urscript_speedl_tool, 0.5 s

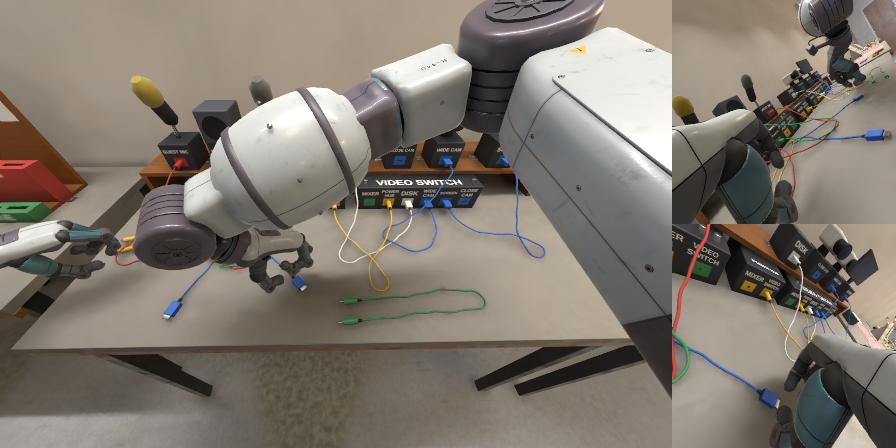R -99 425 261, 13 98 -14, 74 0 67, 12, tips 24 36 133, 26 81 135, 9 54 93. L -510 413 303, 39 86 32, -68 50 -54, 9, tips 24 -37 133, 26 -79 135, 9 -54 93. Base. Head 0 45. Camera 480, 0 71 71, 100 0 0

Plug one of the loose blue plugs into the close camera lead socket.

speedl(in_tool([0.010, -0.011, 0.032, 0.00, -0.01, 0.03]), a=5) # right
rq_move(230) # right
set_thumb([0.000, 0.000, 0.000]) # right
set_index([0.000, 0.000, 0.000]) # right
set_middle([0.000, 0.000, 0.000]) # right
speedl(in_tool([0.000, 0.000, 0.000, 0.00, 0.00, 0.00]), a=5) # left
rq_move(236) # left
set_thumb([0.000, 0.000, 0.000]) # left
set_index([0.000, 0.000, 0.000]) # left
set_middle([0.000, 0.000, 0.000]) # left
set_base([0.000, 0.000, 0.000])
set_head([0.00, 0.00])
